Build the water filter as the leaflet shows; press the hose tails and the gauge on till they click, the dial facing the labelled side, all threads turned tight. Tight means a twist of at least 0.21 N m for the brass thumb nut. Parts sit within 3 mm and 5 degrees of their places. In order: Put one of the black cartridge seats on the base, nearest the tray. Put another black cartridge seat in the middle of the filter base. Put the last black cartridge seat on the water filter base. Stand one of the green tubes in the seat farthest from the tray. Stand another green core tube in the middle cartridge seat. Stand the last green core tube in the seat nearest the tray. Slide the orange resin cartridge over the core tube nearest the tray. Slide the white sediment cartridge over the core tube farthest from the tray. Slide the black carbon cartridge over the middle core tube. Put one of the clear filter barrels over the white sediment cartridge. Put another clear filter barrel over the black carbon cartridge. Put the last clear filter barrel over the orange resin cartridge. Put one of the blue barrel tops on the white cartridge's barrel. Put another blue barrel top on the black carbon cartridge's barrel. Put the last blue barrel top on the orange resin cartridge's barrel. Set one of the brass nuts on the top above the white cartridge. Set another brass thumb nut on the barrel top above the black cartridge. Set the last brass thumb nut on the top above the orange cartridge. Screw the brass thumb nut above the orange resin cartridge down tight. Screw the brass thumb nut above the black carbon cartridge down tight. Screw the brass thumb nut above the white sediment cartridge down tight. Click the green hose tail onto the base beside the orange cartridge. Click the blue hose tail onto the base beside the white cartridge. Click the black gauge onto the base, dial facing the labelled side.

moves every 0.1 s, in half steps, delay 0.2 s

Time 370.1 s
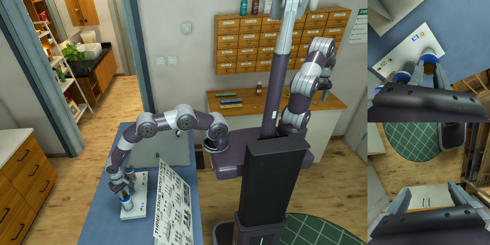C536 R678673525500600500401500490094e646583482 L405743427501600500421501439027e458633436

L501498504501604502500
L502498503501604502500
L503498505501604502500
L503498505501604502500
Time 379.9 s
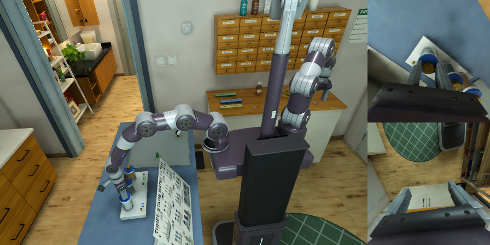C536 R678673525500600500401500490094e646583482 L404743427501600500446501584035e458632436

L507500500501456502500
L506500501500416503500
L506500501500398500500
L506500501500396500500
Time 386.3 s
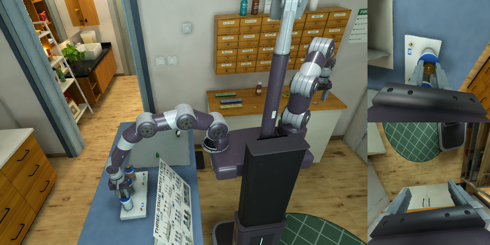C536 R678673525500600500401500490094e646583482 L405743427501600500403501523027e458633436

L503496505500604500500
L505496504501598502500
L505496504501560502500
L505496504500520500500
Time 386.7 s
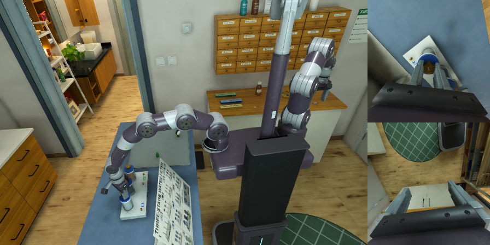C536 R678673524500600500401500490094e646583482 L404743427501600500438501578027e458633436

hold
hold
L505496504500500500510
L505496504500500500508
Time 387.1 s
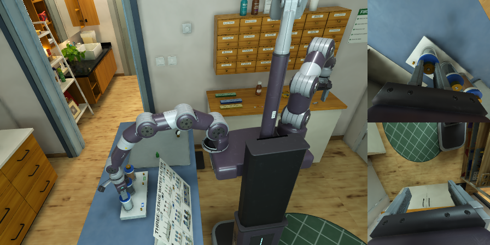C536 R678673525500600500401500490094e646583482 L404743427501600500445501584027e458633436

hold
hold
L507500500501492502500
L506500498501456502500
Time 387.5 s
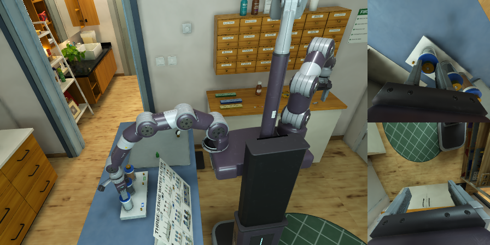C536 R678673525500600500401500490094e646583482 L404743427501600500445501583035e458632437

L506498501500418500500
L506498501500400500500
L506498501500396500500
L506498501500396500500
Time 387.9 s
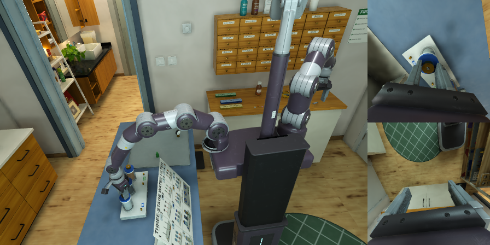C536 R678673525500600500401500490094e646583482 L404743427500600500411500546035e458632436

L506500501500396500500
L506500501500396500500
L508498501500396500500
L508498501500394500500
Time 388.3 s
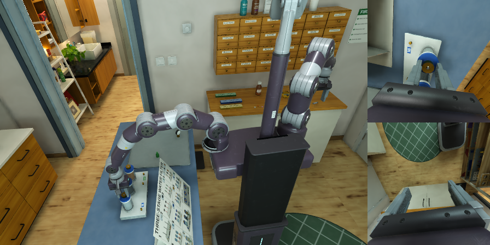C536 R678673525500600500401500490094e646583482 L404743427501600500405501470035e458633436

L506500501500396500500
L506500501500396500500
L506498501500396500500
L506498501500396500500
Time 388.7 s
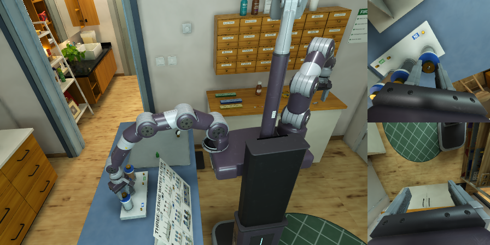C536 R678673525500600500401500490094e646583482 L404743427501600500455500411035e458633436

L506498501500396500500
L506498501500398500500
L506498501500398500500
L506500501500396500500
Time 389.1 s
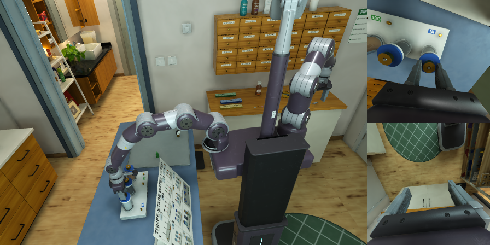C536 R678673525500600500401500490094e646583482 L404743427501600500530500405035e458633436

L506500501501396502500
L506498501500396503500
L507498500500396500500
L507498503500396500500
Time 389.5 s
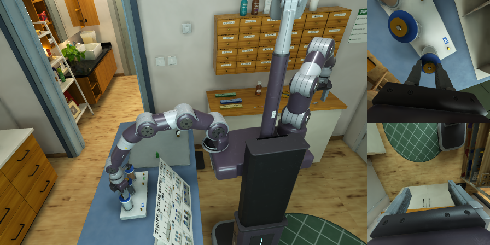C536 R678673525500600500401500490094e646583482 L404743427500600500589500454035e458633436

L506500501500396500500
L506500501500396500500
L506498501500396500500
L506498501498396501500
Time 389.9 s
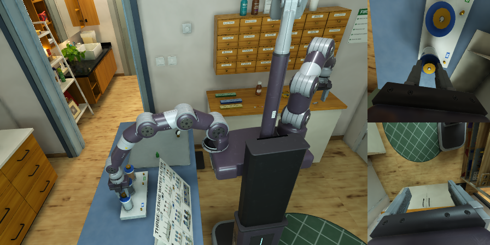C536 R678673525500600500401500490094e646583482 L404743427501600501595499531035e458633436

L506498501498396501500
L506498501500396503500
L506498501501404502500
L507500500500440500500
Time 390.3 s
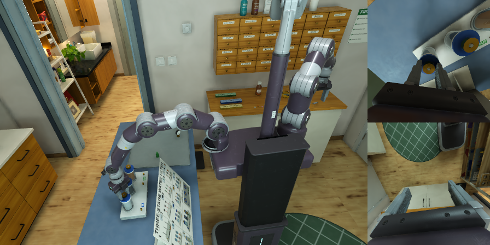C536 R678673525500600500401500490094e646583482 L404743427500600500537500593035e458632436

hold
hold
L504498502500500500495
hold
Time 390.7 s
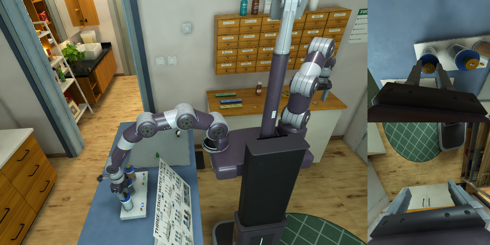C536 R678673525500600500401500490094e646583482 L404743427500600500520500598035e458633436

hold
hold
hold
hold
L507498500501500502495
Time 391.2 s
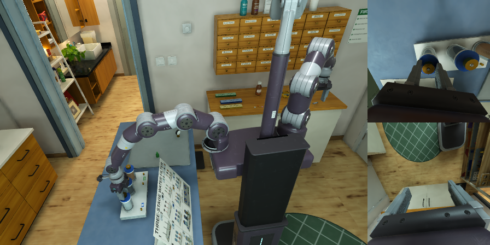C536 R678673525500600500401500490094e646583482 L404743427501600500520500598034e458633436

hold
L507498500500500500495
hold
L507498500500508500500
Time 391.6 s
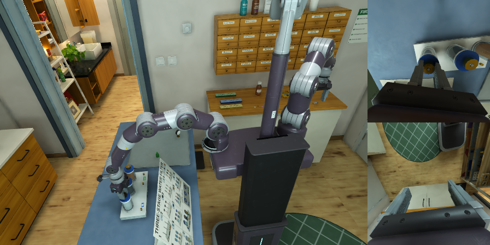C536 R677673525500600500401500490094e646583482 L404743427500600500520500598027e459632436

L507498500498544501500
L507498500498584501500
L507498500500602500500
L507498500500606500500
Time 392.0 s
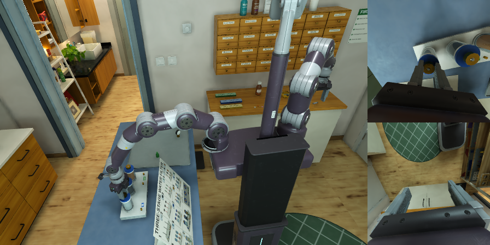C536 R678673525500600500401500490094e646583482 L404743427500600500550500587027e459632436

L507498500500608500500
L506498498500606500500
L504498499500606500500
L504498499500606500500
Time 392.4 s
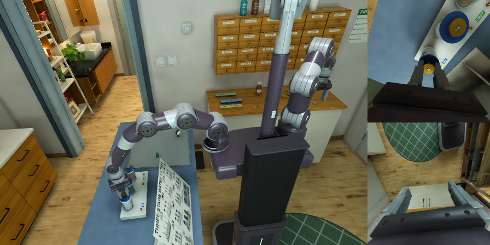C536 R678673525500600500401500490094e646583482 L405743427500600501599500516027e459632436

L503498498500606500500
L503498498500606500500
L502498499498608501500
L502498499498606501500
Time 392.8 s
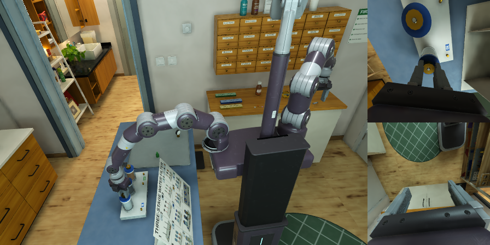C536 R678673525500600500401500490094e646583481 L405743427501600501586500449027e459633436

L502498499500606500500
L500498500500606500500
L500498500500606503500
L500498500500606503500
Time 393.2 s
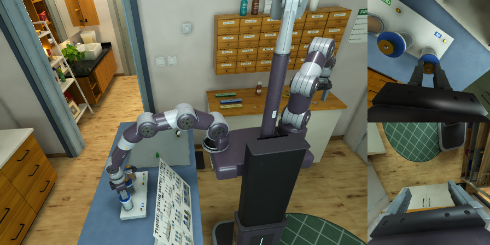C536 R678673525500600500401500490094e646583481 L405743427502600500514500401027e458633436

L500498500500606503500
L500498503501606502500
L500498503501608502500
L500498503500608503500
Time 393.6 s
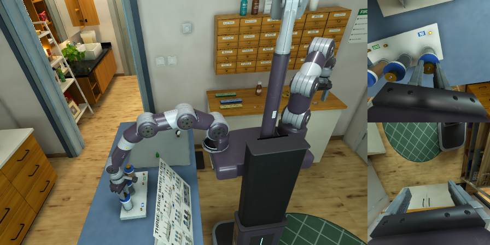C536 R678673525500600500401500490094e646583481 L405743427501600500448501414027e458633436

L501498504500608503500
L502498503500600503500
L504498502500564500500
L504498499500524500495
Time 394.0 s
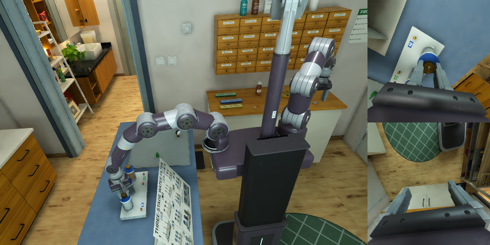C536 R678673525500600500401500490094e646583481 L405743427501600500403501475030e458633437

hold
hold
hold
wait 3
L504498499500500503510
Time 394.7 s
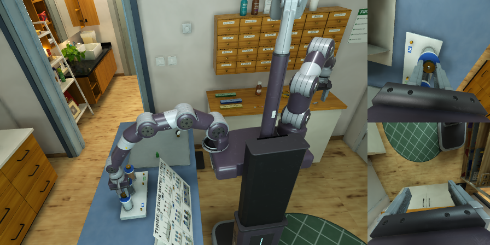C536 R678673525500600500401500490094e646583482 L405743427501600500401501486029e458633437

L504498499500500503506
hold
L506498501
L507486503
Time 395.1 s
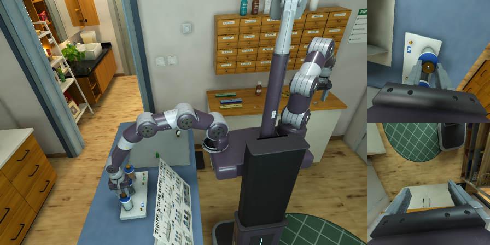C536 R678673525500600500401500490094e646583482 L404743427500600500401500486035e459633436

L506462505500502500500
L512452516497508500500
L518458532494518499500
Re460484475 L521476546492526499497e480514534
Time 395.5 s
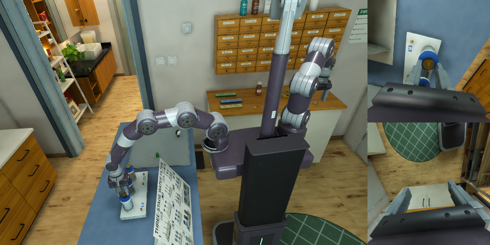C536 R678673525500600500401500490094e646583482 L405736429500600498400500490035e460627438

L522494558490530500500
L524508564490534500500
L524512564490536500500
L525512563490536503500
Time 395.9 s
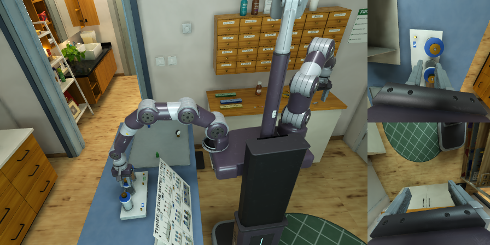C536 R678673525500600500401500490094e646583481 L408735440499600492401500511032e461621447

L525512563491534504500
L525512563490534503500
L523512563490534503500
L524512561491534504500
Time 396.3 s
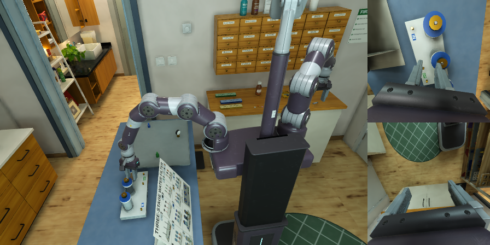C536 R678673525500600500401500490094e646583481 L413738456494599485408501540032e462621458

L524512561492536506500
L523512560492536506500
L524512561492534506500
L524512561493534507500
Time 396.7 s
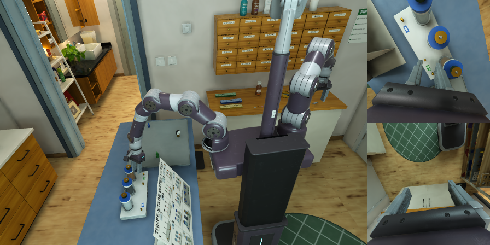C536 R678673525500600500401500490094e646583481 L417740468487597482420501561032e465622469

L524512561493534507500
L526512560493536507500
L526512560494536509500
L524512561495536511500
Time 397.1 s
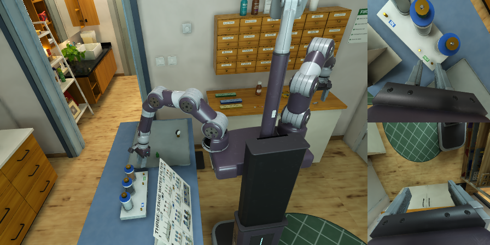C536 R678673525500600500401500490094e646583481 L420743482478596481439501579032e470624479

L526512560497534510500
L527512562497534510500
L525512563497536510500
L525512563497536510500
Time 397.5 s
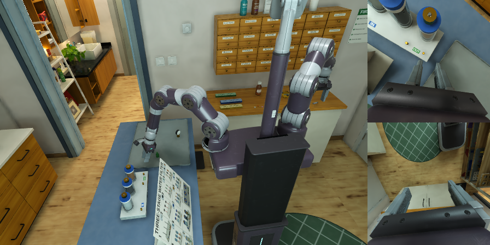C536 R678673525500600500401500490094e646583481 L424745496466593485462501592032e477628487

L527512565499536508500
L527512565500534510500
L527512565500534510500
L527512565500536510500
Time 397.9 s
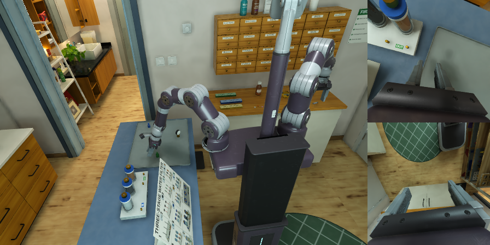C536 R678673525500600500401500490094e646583481 L428748511457590494488501599032e484633493

L525512566503536510500
L523518560504534509500
L520530549503528508500
L516538533502518506500
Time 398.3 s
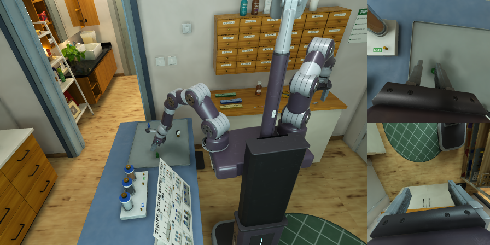C536 R678673525500600500401500490094e646583481 L432751526450587506514501599032e490639496

L510536515501508502500
L507526500500504500500
L507512495
hold
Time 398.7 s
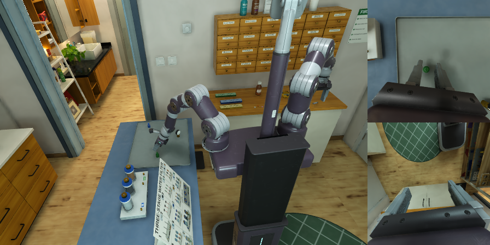C536 R677673525500600500401500490094e646583481 L433758531449585511523501597032e492647498

hold
hold
hold
hold
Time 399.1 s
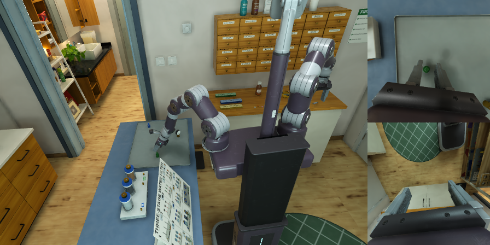C536 R678673525500600500401500490094e646583481 L433759531449585511523501597032e492648498

hold
hold
L504500492
hold
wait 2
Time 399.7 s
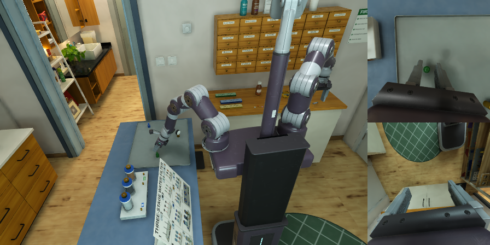C536 R678673525500600500401500490094e646583481 L433759530449585511523501597032e491648497

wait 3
L508518494
L510538493
L510550493
L508552497
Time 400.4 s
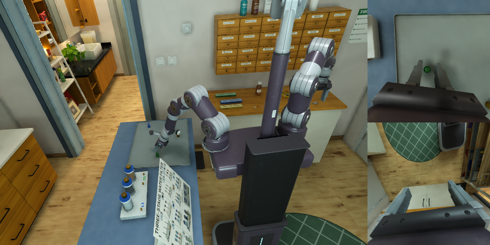C536 R678673525500600500401500490094e646583481 L433763530449585511523501597032e491652497

L507546495
L507534495
L508518494
L507504495
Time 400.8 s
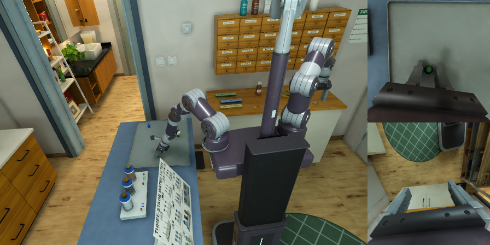C536 R677673525500600500401500490094e646583481 L434774530449586511523501597032e491662498

hold
L505498497501500502468
hold
hold
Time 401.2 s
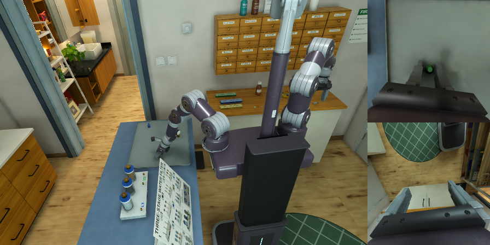C536 R678673525500600500401500490094e646583481 L434774530449585511523501597021e491663497

hold
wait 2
L497488472500496500500
L486478446500492500500
L477470423500488500500
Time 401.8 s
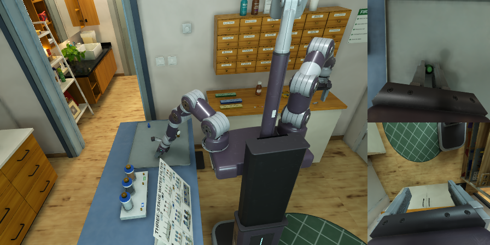C536 R678673525500600500401500490094e646583481 L433774530449585511523501597021e491662496

L473466411500484500500
L469462404500482500500
L469462404497482500500
L471462405497484500500
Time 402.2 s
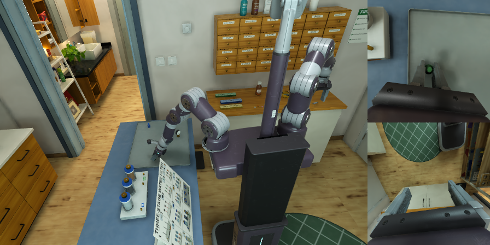C536 R678673525500600500401500490094e646583481 L427767514448585507513500599021e489655486

L471462405498484501500
L474466415498484501500
L479474426498486501500
L486492443500490500500
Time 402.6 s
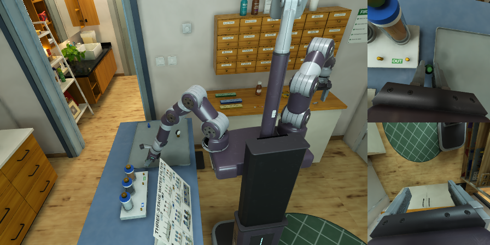C536 R678673525500600500401500490094e646583481 L420759495448585501502500600021e486647476

L492508461500494500500
L499518478
L506522491498498501500
L508514497
